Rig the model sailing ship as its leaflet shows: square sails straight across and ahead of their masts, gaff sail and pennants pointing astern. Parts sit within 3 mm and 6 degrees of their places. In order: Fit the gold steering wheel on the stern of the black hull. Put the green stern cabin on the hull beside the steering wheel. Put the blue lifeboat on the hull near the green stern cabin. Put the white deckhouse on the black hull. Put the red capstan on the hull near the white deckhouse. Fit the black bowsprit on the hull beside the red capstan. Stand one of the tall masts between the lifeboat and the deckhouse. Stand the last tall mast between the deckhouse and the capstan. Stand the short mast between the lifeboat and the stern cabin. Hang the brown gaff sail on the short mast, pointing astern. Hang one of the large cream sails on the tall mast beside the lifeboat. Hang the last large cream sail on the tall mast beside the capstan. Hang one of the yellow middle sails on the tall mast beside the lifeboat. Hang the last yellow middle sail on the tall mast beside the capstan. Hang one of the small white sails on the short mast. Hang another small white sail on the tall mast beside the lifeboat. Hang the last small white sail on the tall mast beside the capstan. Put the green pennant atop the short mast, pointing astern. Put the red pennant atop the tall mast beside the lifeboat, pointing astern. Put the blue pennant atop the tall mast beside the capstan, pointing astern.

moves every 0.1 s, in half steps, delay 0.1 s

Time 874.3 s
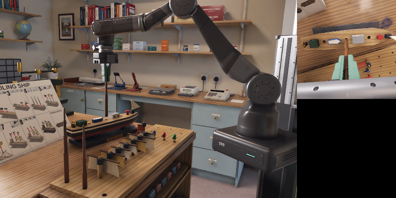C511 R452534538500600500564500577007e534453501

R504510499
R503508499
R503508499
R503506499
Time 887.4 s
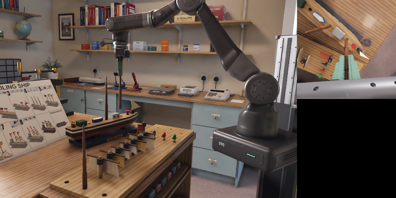C511 R466529557500600500491500600007e542448509

hold
hold
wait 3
R503502499
R503508497
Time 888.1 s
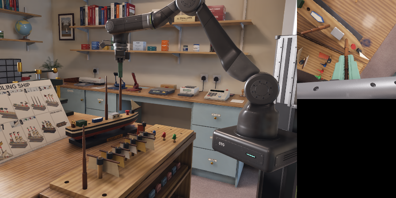C511 R466530557500600500491500600007e542448509

R503510497
R505508497
R506508500
R508508500
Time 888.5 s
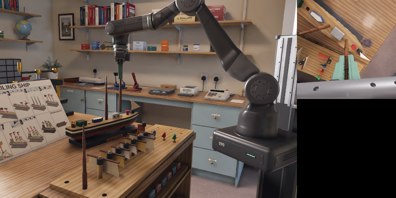C511 R466533557501600500491500600007e542448509

R506508500
R504508499
R504510499
R504510499
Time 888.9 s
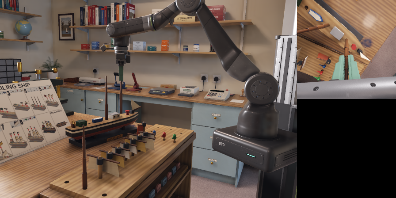C511 R467535557500600500491500600007e542448509

R503508499
R503508499
R503508499
R503506499
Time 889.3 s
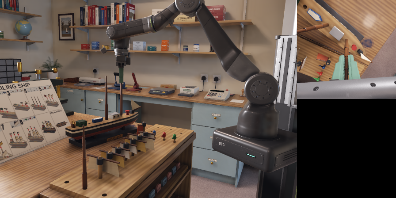C511 R467537557500600500491500600007e541449510

R504502499
R506502502
R501502503
R496500499
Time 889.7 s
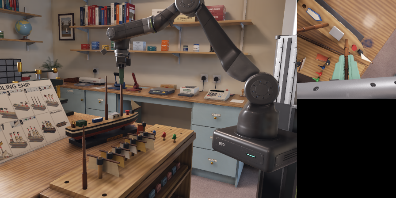C511 R467538557500600500491500600007e541449510

R495498494
R502500492
R506500494
R505504497
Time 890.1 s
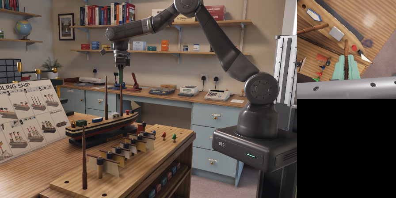C511 R467538557501600500491500600007e540449509

R501506503
R501510503
R502508501
R503510499
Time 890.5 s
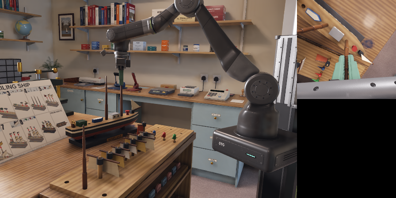C511 R467540557501600500491500600007e540450510

R503510499
R503510499
R503510499
R503510499
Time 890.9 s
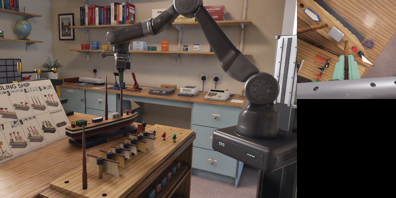C511 R467542557500600500491500600007e540450510

R503510499
R503510499
R503512499
hold
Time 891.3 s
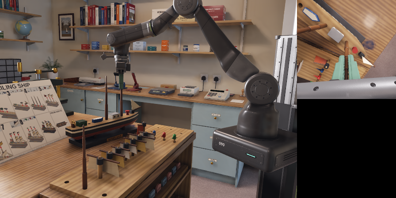C511 R467545557500600500491500600007e539451510

hold
hold
hold
hold
R503498499500500500515
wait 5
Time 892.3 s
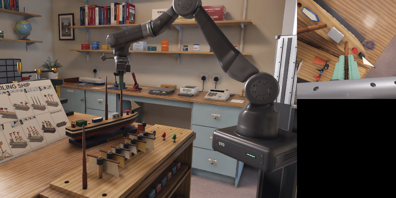C511 R467546557500600500491500600007e539451510

hold
hold
hold
hold
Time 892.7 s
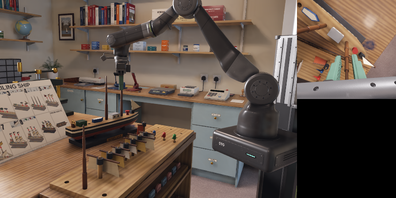C511 R467546557500600500491500600022e539451510

R502494501
R503480499
R503464499
R503448499
R503438499500500500508
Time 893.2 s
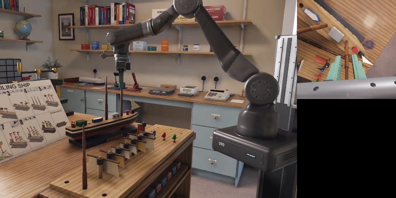C511 R467542557500600500491500600022e540450510

R503420499
R502410492500498500500
R500426460500490500500
R496452424500482500500
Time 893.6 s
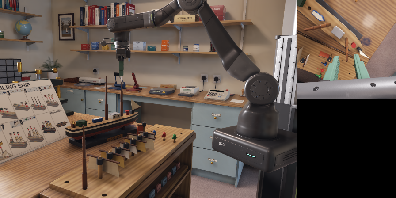C511 R467526557500600500490500600030e544446508

R496478398500480500500
R496496392500480500500
R496508392498478499500
R496512392498478499500
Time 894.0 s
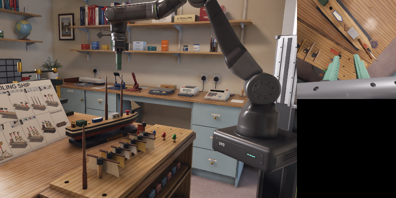C511 R466520537500600500476500597030e548441499

R496514392500480500500
R496514392499480502500
R496514392499478502500
R496514392500478500500
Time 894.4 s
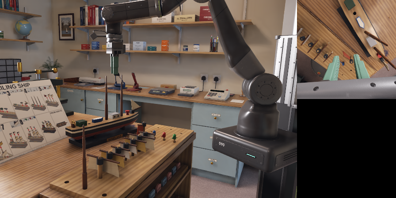C511 R464523514500600500461500592030e550439489

R496514392500478500500
R496514392498480499500
R498514393498480499500
R498516393500478500500
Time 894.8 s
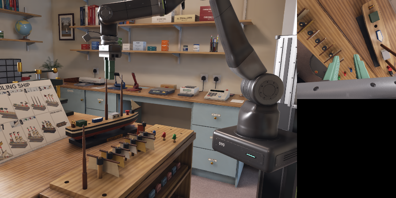C511 R463527491500600500447500585030e550438479

R496516392499478502500
R496514392499480502500
R497514394498480499500
R497514394498478499500
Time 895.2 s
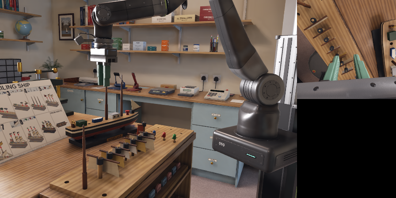C511 R461530468500600501435500576030e549440470

R495514394499478502500
R496516392499478502500
R496518392500480500500
R495522394500480500500
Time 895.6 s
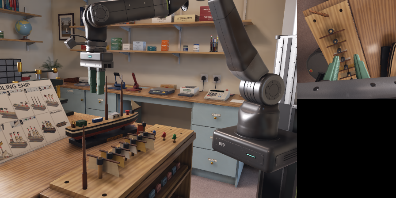C511 R460534445500600500423500564030e546444460

R495524396498478499500
R497530401497478501500
R498542418499482502500
R498550439500484500500
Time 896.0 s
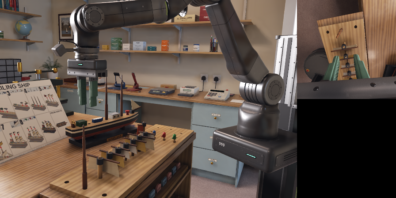C511 R458540423500600500414500551030e542451448

R498554466
R499552489
R504540501
R504526501
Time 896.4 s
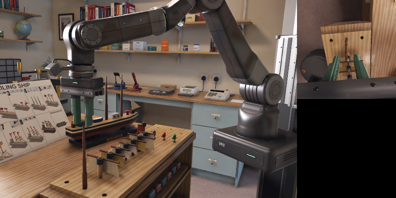C511 R458551414501600501411500545030e539457442

R502512501
R502504501
hold
hold
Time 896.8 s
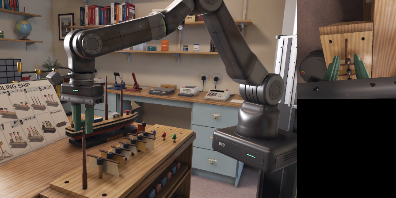C511 R458555414500600500411500545030e538458442

R502514501
R501530503
R501544503
R502546501
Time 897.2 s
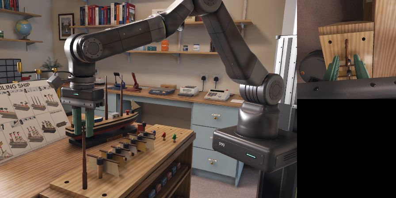C511 R458558414500600500411500545030e537459441

R502542501
R502530501
R502518501
R502510501
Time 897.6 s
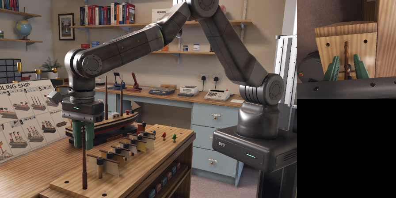C511 R458568414500600500411500545030e534463440

hold
hold
R502498501499500502470
hold
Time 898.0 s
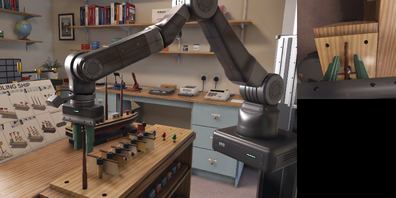C511 R458569414500600500411500545030e534463440

hold
hold
hold
hold
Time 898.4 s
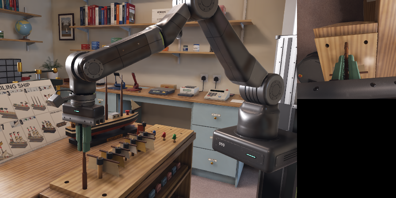C511 R458569414500600500411500545007e534463440

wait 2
R502488501
R502478501
R502470501
R502468501
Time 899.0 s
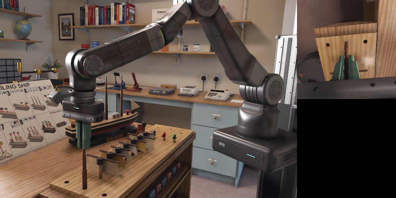C511 R458565414500600500411500545007e535462440

R501458503
R500444506500502500500
R499428516500504500500
R497420530500504500500
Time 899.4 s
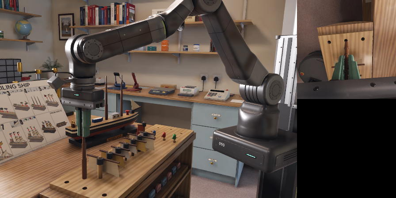C511 R458556415500600500411500546007e537459442

R491420550500504500500
R485428569500506500500
R482446586501506498500
R481462597501506498500
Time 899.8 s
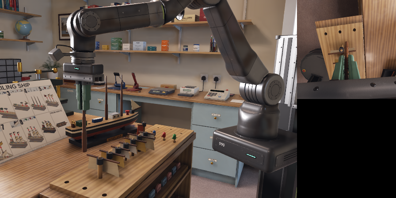C511 R455540427499600500413500549007e540452449

R479478602500506500500
R478486604501506503500
R478492604502506501500
R478492604500506500500
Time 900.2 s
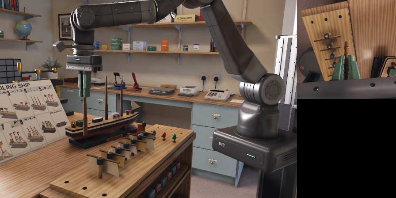C511 R450536449500600500415500553007e539450459

R480494605500506500500
R480492605502506501500
R479492602502506501500
R479492602
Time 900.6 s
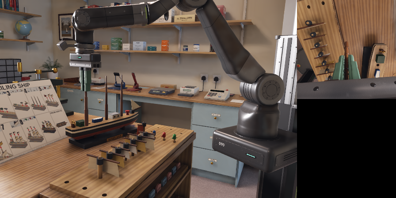C511 R445535471500600500417500557007e535451469

R481492603500504500500
R480492605500506500500
R479494602502506501500
R479496600502506501500
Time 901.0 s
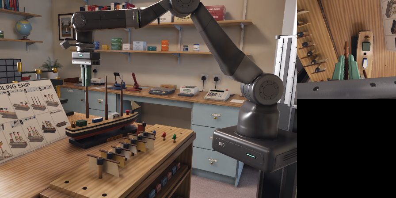C511 R440533494500600500420500560007e530454479

R482502591502506501500
R483508581499506502500
R489518564
R494524546502502501500
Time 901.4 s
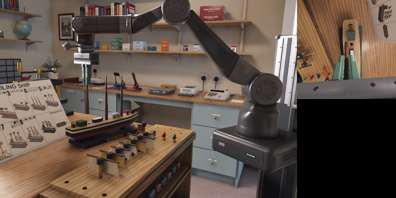C511 R436535513500600500422500563007e525460488

R497524524502502501500
R500522508
R502512501
hold
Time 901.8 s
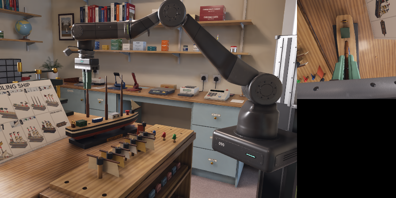C511 R435540517500600501423500564007e522464491

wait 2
R504498499
R504502501
R504506501
R506510502
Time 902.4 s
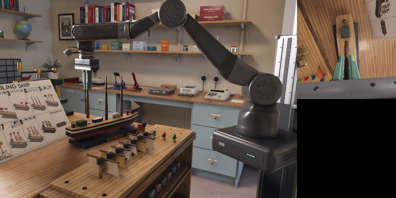C511 R435540517500600501423499564007e523464491

R506510502
R506508502
R506508502
R506508502
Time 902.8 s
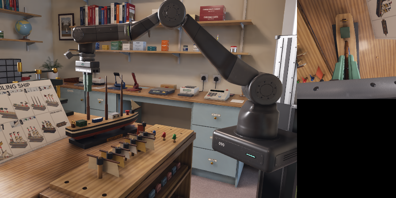C511 R435543518500600501423500564007e522464492

R506508502
R504510501
R503510499
R503508499
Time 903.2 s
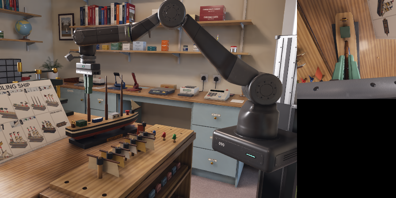C511 R436545518500600501423500564007e522464492

R503508499
R504506501
R504504501
R504502501
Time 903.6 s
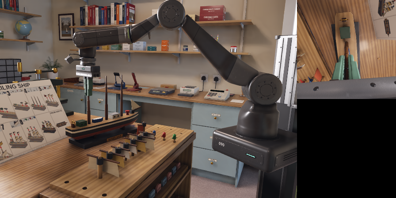C511 R436548518500600501423500564007e522465492

R506502502
R501502503
R496500499
R497498497
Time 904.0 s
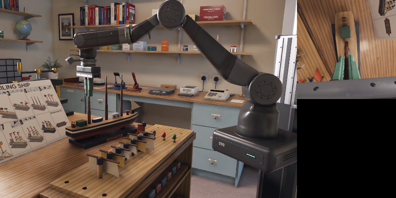C511 R436548519500600500423500564007e522465492

R502500494
R506500494
R505504497
R502506501
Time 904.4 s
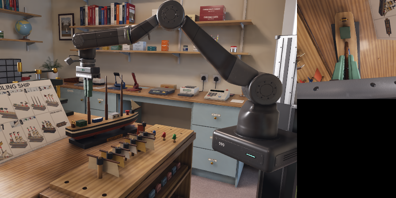C511 R436549518500600501423499564007e522465492

R501510503
R502510501
R504508501
R503508499
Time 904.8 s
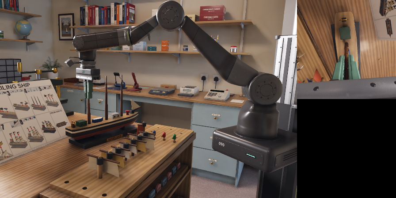C511 R436551518500600500423500564007e521466492

R503508499
R503510499
R502512501
R502512501
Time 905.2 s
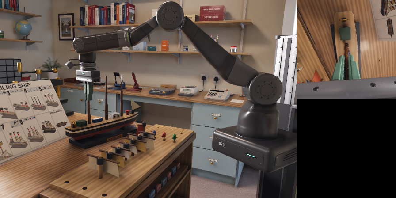C511 R436553518500600501423500564007e521466492

R502512501
R503512499
hold
hold
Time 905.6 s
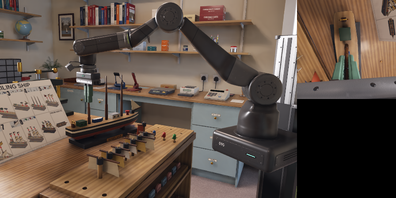C511 R436555518500600500423500564007e520467492

hold
hold
R502498501500500500515
hold
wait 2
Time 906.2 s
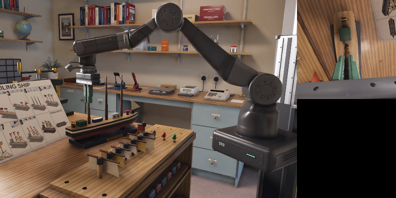C511 R436556518500600500423500564007e520468492

hold
hold
R504494499
R504480499
